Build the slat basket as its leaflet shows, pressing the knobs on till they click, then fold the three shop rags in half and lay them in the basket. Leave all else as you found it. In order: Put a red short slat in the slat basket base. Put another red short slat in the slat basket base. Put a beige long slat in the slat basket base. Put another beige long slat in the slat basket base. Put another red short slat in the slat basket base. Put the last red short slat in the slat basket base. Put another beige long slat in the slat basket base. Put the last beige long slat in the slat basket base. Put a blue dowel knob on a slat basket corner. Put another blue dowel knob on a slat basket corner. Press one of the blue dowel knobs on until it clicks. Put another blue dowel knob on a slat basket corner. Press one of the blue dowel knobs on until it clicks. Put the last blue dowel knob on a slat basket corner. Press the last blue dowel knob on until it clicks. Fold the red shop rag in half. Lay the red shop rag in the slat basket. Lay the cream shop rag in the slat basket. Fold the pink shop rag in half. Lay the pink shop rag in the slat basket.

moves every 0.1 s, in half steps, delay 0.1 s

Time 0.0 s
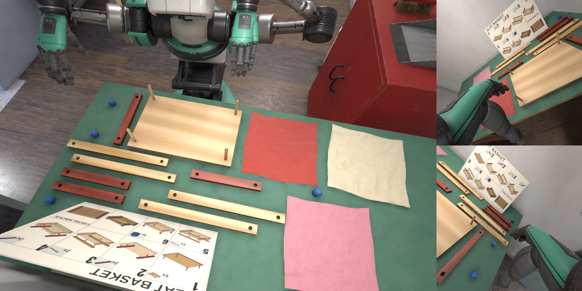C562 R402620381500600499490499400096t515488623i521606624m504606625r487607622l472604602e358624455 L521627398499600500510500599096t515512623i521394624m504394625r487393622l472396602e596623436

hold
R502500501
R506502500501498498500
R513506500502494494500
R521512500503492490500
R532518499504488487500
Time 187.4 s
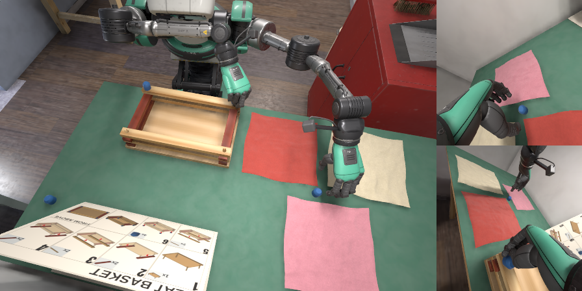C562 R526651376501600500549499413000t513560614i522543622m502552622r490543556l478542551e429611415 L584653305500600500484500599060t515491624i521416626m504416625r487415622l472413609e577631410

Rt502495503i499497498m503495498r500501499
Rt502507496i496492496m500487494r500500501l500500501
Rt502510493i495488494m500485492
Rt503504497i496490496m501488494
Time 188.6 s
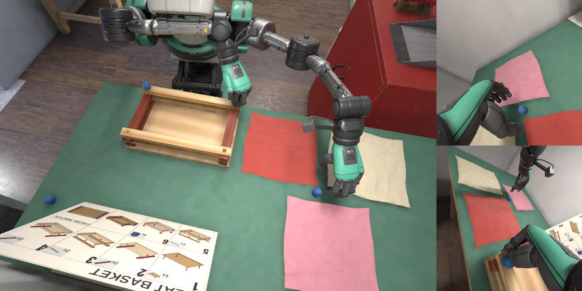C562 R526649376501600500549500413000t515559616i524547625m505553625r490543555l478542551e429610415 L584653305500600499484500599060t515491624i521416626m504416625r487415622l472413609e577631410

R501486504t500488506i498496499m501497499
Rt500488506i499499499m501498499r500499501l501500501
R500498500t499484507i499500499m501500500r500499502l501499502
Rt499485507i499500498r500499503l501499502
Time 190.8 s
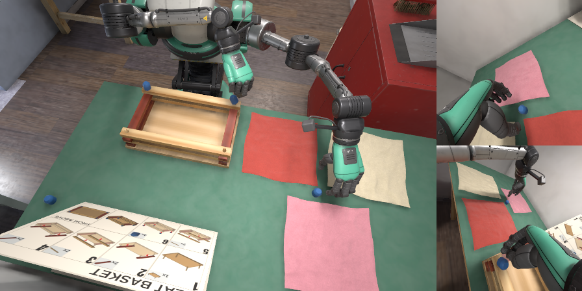C562 R526640377501600501549500413000t515552620i527549624m504550625r490542560l478540555e431608416 L584653305500600499484501599060t515491624i521416626m504416625r487415622l472413609e577631410

Rt496465503i501529501m500528502r499501503l500499504
Rt499477500i499522499m501521499r500500502l500500504
Rt501488500i498512499r500500502l500500502
Rt502496500i497504499
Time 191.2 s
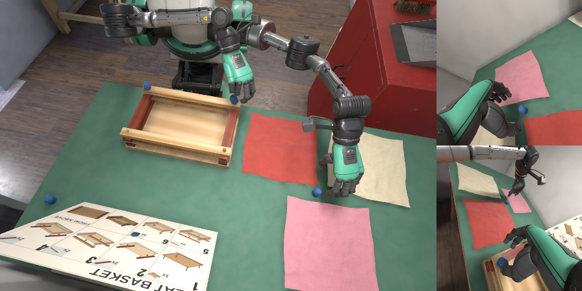C562 R526640377501600501549500413048t511516624i529578626m504578627r490542564l478539559e431608416 L584653305500600499484501599060t515491624i521416626m504416625r487415622l472413609e577631410

Rt502499500m501501499r500499501
Rt502500500i498500500r500499501
hold
Ri499499500r500499501
Rt501501500m501499500
Ri499500500r500500501
Ri499500500
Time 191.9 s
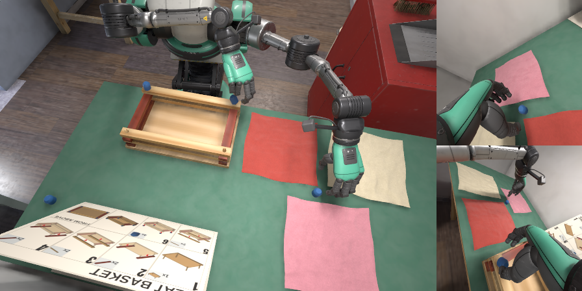C562 R526640377501600501549500413051t514514624i525579625m506580626r490540566l479539559e431608416 L584653305500600499484501599060t515491624i521416626m504416625r487415622l472413609e577631410

Rt501500500
Rt501501500i499499500m500499499
R498500501499500498500
R495500503495498494500m500499500
R489502503493498489500t501506500i500497500m500497500r500500499
R486504504491496487500t500501500i500499500m500500501r499500500
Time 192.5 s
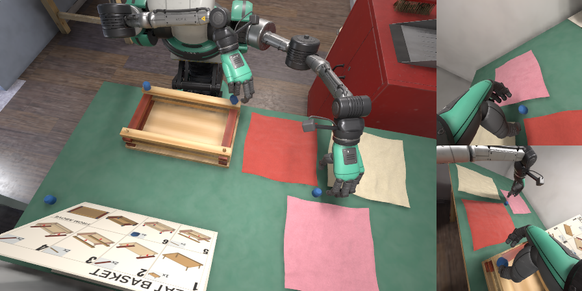C562 R525640377504600498550497413049t515515624i523579625m506578625r490540566l479539559e429608416 L584653305500600499484501599060t515491624i521416626m504416625r487415622l472413609e577631410

R484504505490496484500t500506500i500497500m500497500r500500499
R483504507489496482500t500501500i500499500m500499500r500500501
R483504507489496482500t500499500m500499500r501500500e449502503
R484504505489496482500t500498500
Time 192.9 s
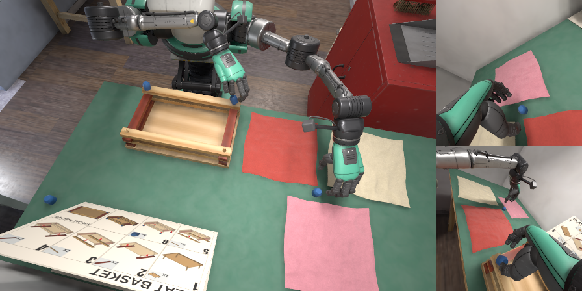C562 R523641378516598491551484415042t515519624i523576625m506576625r490540566l479539559e419610415 L584653305500600499484501599060t515491624i521416626m504416625r487415622l472413609e577631410

R484504505489496482500t500499500
R484506505488496484500r499500500
R484506505490496484500
R486506506491496487500
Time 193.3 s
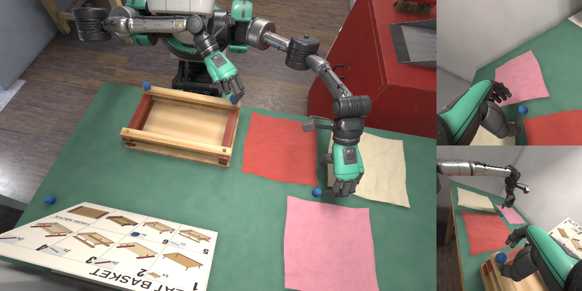C562 R520642378528595484551471419044t515518624i523576625m506576626r490540566l479539559e409611416 L584653305500600499484501599060t515491624i521416626m504416625r487415622l472413609e577631410

R491506503495498490500
R495504503495498494500
hold
hold
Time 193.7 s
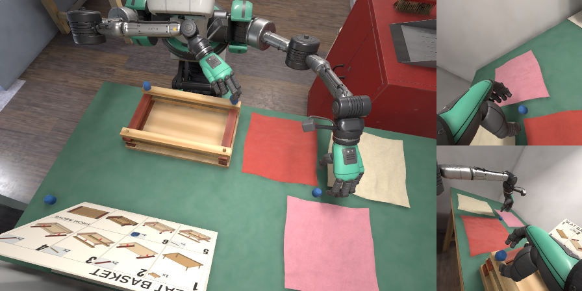C562 R518643379534592480550464421044t515518624i523576625m506576626r490540566l479539559e404614416 L584653305500600499484501599060t515491624i521416626m504416625r487415622l472413609e577631410

hold
R502502501
R502504501
R502508499
R504512499
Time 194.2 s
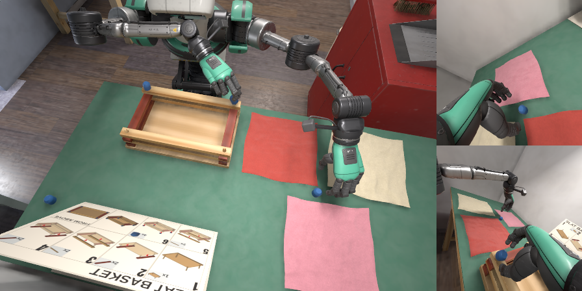C562 R518644379534592480550464421044t515518624i523576625m506576626r490540566l479539559e404614416 L584653305500600499484501599060t515491624i521416626m504416625r487415622l472413609e577631410

R507514498
R507514498
R505514497
R502514499
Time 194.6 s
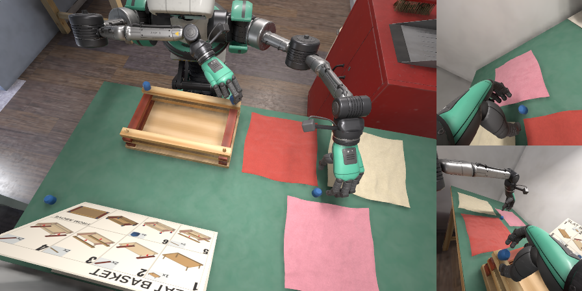C562 R520647378534592480550465421044t515518624i523576625m506576626r490540566l479539559e405615415 L584653305500600499484501599060t515491624i521416626m504416625r487415622l472413609e577631410

R502512499
R502506499
R502502501
hold
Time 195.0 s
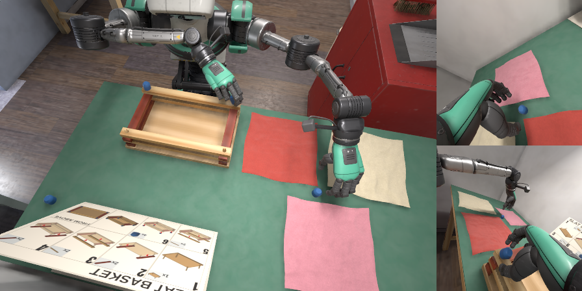C562 R520649378534592481550465421044t515518624i523576625m506576626r490540566l479539559e405616414 L584653305500600499484501599060t515491624i521416626m504416625r487415622l472413609e577631410

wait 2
Rt500506500i500494500m500494500
Rt500511500i500489500m500488500
Rt500503500i500498500m500498500
Rt501509498i500496499m500496498r500500498l500500499
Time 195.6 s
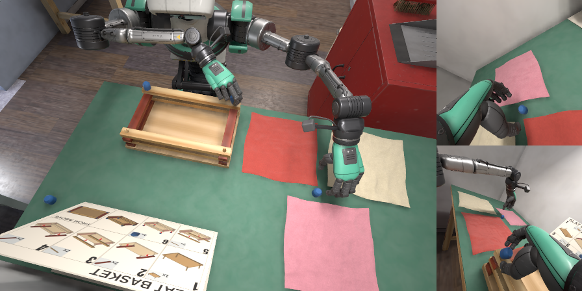C562 R520649378534592481550465421029t515525624i524569626m506568626r490540566l479539559e405616414 L584653305500600499484501599060t515491624i521416626m504416625r487415622l472413609e577631410

Rt500502500i500495500m500496500r501500500l501500500
Rt500503500i500495500m500495500
Rt500501501i500496500m500497501r500500501l500500501
Rt500502499i500498499m500499499
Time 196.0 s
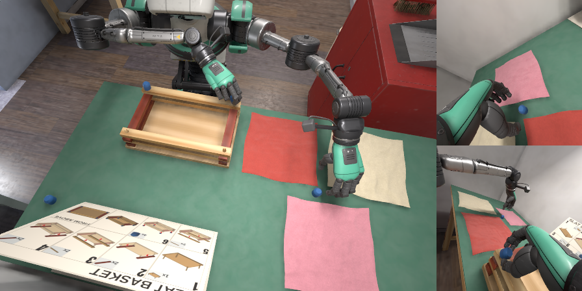C562 R520649378534592480550464421023t515528624i524566626m506565625r491540566l479539559e405616414 L584653305500600499484501599060t515491624i521416626m504416625r487415622l472413609e577631410

R500500500t501509498i499495499m500497498r499501498l500501498
Rt501514496i499493498m500494497r500500497
Rt501514496i499492498r500500497l501501497
Rt501514496i499490497m499493498r500500497l501500498
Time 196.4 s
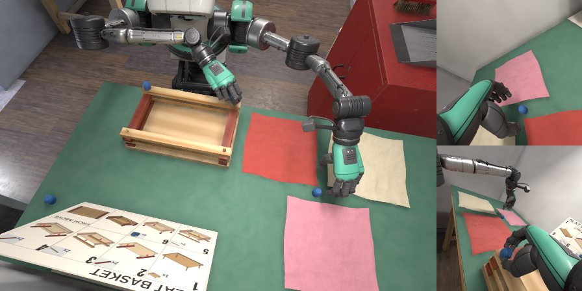C562 R520649378534592480550464421018t515531623i524565625m506563624r490540564l479540558e406616414 L584653305500600499484501599060t515491624i521416626m504416625r487415622l472413609e577631410

Rt501507498i499492498m500496499r500500497l501500498
Rm500496499r500500497l500500498
Rr500500497l500500498
Rl500500498
Rr500501497l500501498
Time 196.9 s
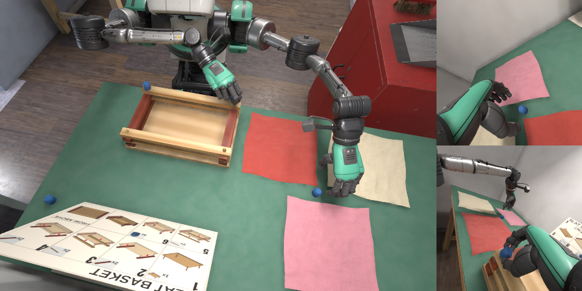C562 R520649378534592480550464421018t515531623i524565625m506563624r490540560l479540554e406616414 L584653305500600499484501599060t515491624i521416626m504416625r487415622l472413609e577631410

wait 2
Rt501509498r500501499l500501498
Rt501511497i498491497m500495498
Rt501512496i498490497r500501499
Rt501507498i499492498m500497499r499501499
Rt501509498m500496499
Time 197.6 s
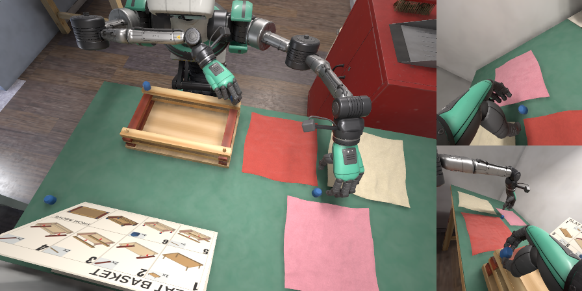C562 R520649378534592480550464421017t515532623i524565625m506563624r490542557l478542551e406616414 L584653305500600499484501599060t515491624i521416626m504416625r487415622l472413609e577631410

R499498502t502512496i498490497m499495498r500501499
R499496502t502513496
R499492502t502512496
R497488503t502509498i499491498m500496499e498490506
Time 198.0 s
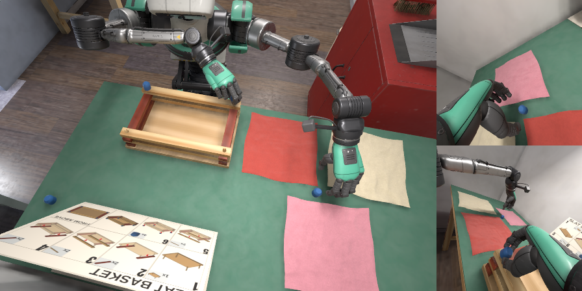C562 R520649378534592481550465421017t515532623i524565625m506563624r490543556l478542551e406616414 L584653305500600499484501599060t515491624i521416626m504416625r487415622l472413609e577631410

R498486501t501507499i499492498m501497500e500488506
R498486501t501508498
R500488500503500503500t501508498i499493498m500499500
R501488498506502508500t501506499i499495499
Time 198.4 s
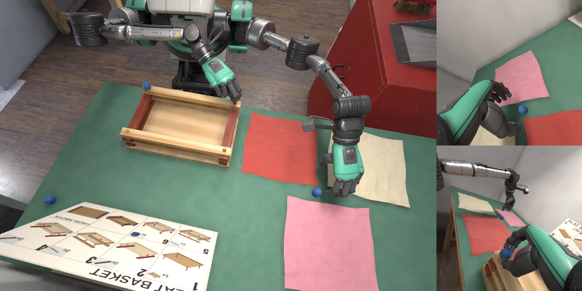C562 R520646378534592481550465421018t515530624i524564625m506562625r490543556l478542551e405615415 L584653305500600499484501599060t515491624i521416626m504416625r487415622l472413609e577631410

R503492497509502511500t501503499i499496499m500501500r500500501l500500501
R505494497510502516500t501502500i499497499r500499502l501499502
R507496496511502518500t501501500r500499503
R507496496513502521500l501499502
